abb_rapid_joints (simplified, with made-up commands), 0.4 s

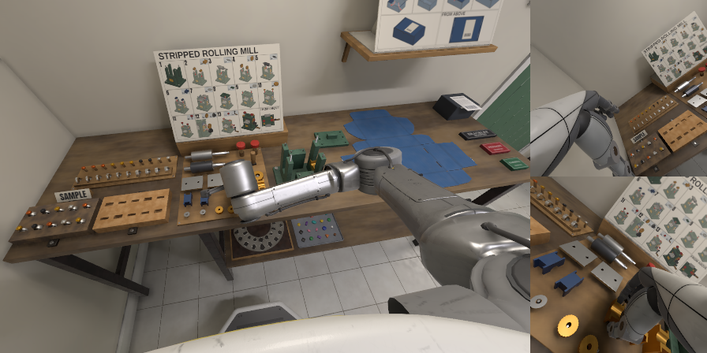R joints 56 28 -82 117 20 -91 95, 537 30 21, 0 0 -100, 100 9 0, 21, tips 14 25 134, 16 77 135, 7 47 80, -11 44 72. L joints -2 90 48 122 95 -97 32, 435 517 445, 0 0 -100, -100 0 0, 104, tips 9 10 133, 25 -112 135, 6 -113 135, -11 -113 131. Torso joints 718. Base. Head -9 51. Camera 129 -9 603, 61 -10 -78, -16 -99 0
T_ROB_R: MoveAbsJ [55.7,27.7,-82.4,117.0,19.7,-91.1,95.0], v10, fine, tool0;
T_ROB_R: g_MoveTo 21.1;
T_ROB_R: Set_thumb [14.3,24.9,134.1];
T_ROB_R: Set_index [16.4,77.4,135.1];
T_ROB_R: Set_middle [6.7,46.9,80.3];
T_ROB_R: Set_ring [-10.5,43.5,71.5];
T_ROB_L: MoveAbsJ [-2.3,89.7,47.8,122.5,94.7,-97.1,32.1], v10, fine, tool0;
T_ROB_L: g_MoveTo 103.7;
T_ROB_L: Set_thumb [8.8,9.9,133.1];
T_ROB_L: Set_index [24.9,-112.5,134.8];
T_ROB_L: Set_middle [6.5,-112.5,135.3];
T_ROB_L: Set_ring [-11.4,-113.3,131.3];
Set_torso [718.2];
Set_base [0.0,0.0,0.0];
Set_head [-9.0,51.4];

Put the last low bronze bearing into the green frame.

T_ROB_R: MoveAbsJ [55.8,27.8,-82.3,116.9,19.8,-91.0,95.0], v10, fine, tool0;
T_ROB_R: g_MoveTo 10.9;
T_ROB_R: Set_thumb [15.9,32.2,134.1];
T_ROB_R: Set_index [16.5,70.7,135.2];
T_ROB_R: Set_middle [6.7,46.8,80.3];
T_ROB_R: Set_ring [-10.5,44.2,71.5];
Set_base [-0.2,-0.1,0.0];
